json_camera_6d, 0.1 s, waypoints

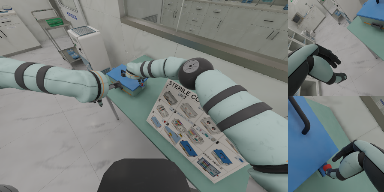R -14 -99 674, 4 59 81, 41 -75 52, 12, tips 13 22 105, 13 57 106, 5 36 62. L -204 28 429, 0 63 78, 76 50 -40, 24, tips 12 -21 105, 18 -57 105, 4 -57 105. Base. Head 0 44. Camera 580, 0 -62 -78
{"right": {"position": [-0.014, -0.099, 0.674], "rotation": [-0.913, -0.305, 0.272, 0.406, -0.751, 0.521], "gripper": 0.012, "thumb": [0.013, 0.022, 0.105], "index": [0.013, 0.057, 0.106], "middle": [0.005, 0.036, 0.062]}, "left": {"position": [-0.204, 0.028, 0.429], "rotation": [0.645, -0.596, 0.477, 0.764, 0.503, -0.404], "gripper": 0.024, "thumb": [0.012, -0.021, 0.105], "index": [0.018, -0.057, 0.105], "middle": [0.004, -0.057, 0.105]}, "base": [0.000, 0.000, 0.000], "head": [0.001, 0.769]}

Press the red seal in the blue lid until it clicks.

{"right": {"position": [-0.012, -0.104, 0.675], "rotation": [-0.913, -0.307, 0.269, 0.407, -0.741, 0.534], "gripper": 0.012, "thumb": [0.013, 0.022, 0.105], "index": [0.013, 0.057, 0.106], "middle": [0.005, 0.037, 0.062]}, "left": {"position": [-0.204, 0.028, 0.429], "rotation": [0.643, -0.598, 0.479, 0.766, 0.501, -0.403], "gripper": 0.024, "thumb": [0.012, -0.020, 0.104], "index": [0.018, -0.057, 0.105], "middle": [0.004, -0.057, 0.105]}, "base": [-0.001, -0.001, 0.000], "head": [0.008, 0.766]}
